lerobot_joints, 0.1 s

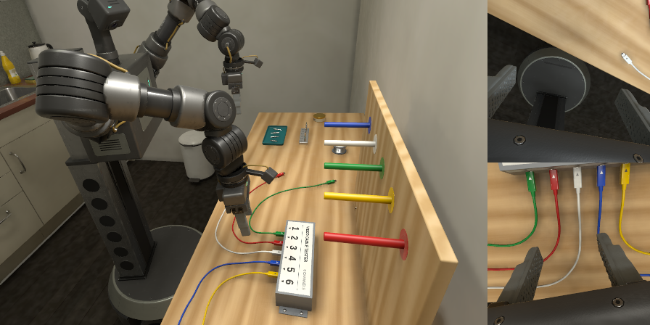R joints -36 126 23 113 -57 12 142, 466 -477 105, 13 -3 -99, -9 -100 1, 61. L joints 138 -4 -120 99 -49 43 -164, 457 -8 226, 0 0 -100, 0 -100 0, 110. Torso joints 628. Base. Camera 495 -1017 604, -3 85 -53, 100 -2 -9
{"right_j1.pos": -36.3, "right_j2.pos": 125.5, "right_j3.pos": 22.6, "right_j4.pos": 113.4, "right_j5.pos": -57.0, "right_j6.pos": 11.7, "right_j7.pos": 142.3, "right_grip.pos": 55, "left_j1.pos": 138.2, "left_j2.pos": -3.9, "left_j3.pos": -120.0, "left_j4.pos": 98.9, "left_j5.pos": -48.6, "left_j6.pos": 42.7, "left_j7.pos": -164.2, "left_grip.pos": 100, "t1.pos": 628.3, "forward.pos": 0.0, "left.pos": 0.0, "turn_left.pos": 0.0}

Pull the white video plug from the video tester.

{"right_j1.pos": -37.1, "right_j2.pos": 123.2, "right_j3.pos": 22.6, "right_j4.pos": 113.9, "right_j5.pos": -54.5, "right_j6.pos": 4.3, "right_j7.pos": 145.4, "right_grip.pos": 33, "left_j1.pos": 138.2, "left_j2.pos": -3.9, "left_j3.pos": -120.0, "left_j4.pos": 98.8, "left_j5.pos": -48.6, "left_j6.pos": 42.7, "left_j7.pos": -164.3, "left_grip.pos": 100, "t1.pos": 628.3, "forward.pos": 0.0, "left.pos": 0.0, "turn_left.pos": 0.0}
